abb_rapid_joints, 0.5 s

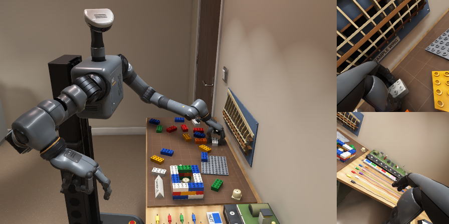R joints -42 55 78 102 92 -94 -29, 212 -685 321, 0 0 -100, 100 0 0, 96, tips 17 -13 122, 29 106 123, 6 107 125, -13 40 67. L joints 26 33 -40 91 18 -60 42, 638 160 30, 1 -1 -100, -100 9 -1, 28, tips 17 -24 124, 26 -69 124, 6 -68 125, -13 -40 61. Torso joints 740. Base. Camera 477 -1283 825, -7 91 -40, 100 8 2
T_ROB_R: MoveAbsJ [-42.5,54.7,77.6,102.3,92.0,-93.7,-28.6], vmax, fine, tool0;
T_ROB_R: g_MoveTo 96.0;
T_ROB_R: Set_thumb [16.8,-13.0,121.8];
T_ROB_R: Set_index [29.1,106.0,123.5];
T_ROB_R: Set_middle [5.6,107.0,124.6];
T_ROB_R: Set_ring [-13.1,40.1,67.1];
T_ROB_L: MoveAbsJ [26.4,33.2,-40.2,90.8,18.4,-59.9,42.3], vmax, fine, tool0;
T_ROB_L: g_MoveTo 27.8;
T_ROB_L: Set_thumb [16.9,-24.3,123.7];
T_ROB_L: Set_index [25.5,-69.1,124.5];
T_ROB_L: Set_middle [5.6,-68.1,124.7];
T_ROB_L: Set_ring [-13.2,-40.1,60.7];
Set_torso [740.2];
Set_base [0.0,0.0,0.0];

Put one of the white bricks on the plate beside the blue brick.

T_ROB_R: MoveAbsJ [-42.4,54.8,77.5,102.1,91.9,-93.7,-28.7], vmax, fine, tool0;
T_ROB_R: Set_thumb [16.8,-12.7,121.9];
T_ROB_R: Set_ring [-13.0,40.1,67.0];
T_ROB_L: MoveAbsJ [27.8,30.6,-41.1,95.6,15.5,-67.2,45.8], vmax, fine, tool0;
T_ROB_L: g_MoveTo 13.3;
T_ROB_L: Set_thumb [17.7,-31.3,122.5];
T_ROB_L: Set_index [25.6,-65.8,123.9];
T_ROB_L: Set_middle [5.6,-64.1,123.6];
T_ROB_L: Set_ring [-13.2,-41.1,58.8];
Set_base [0.1,0.0,0.0];
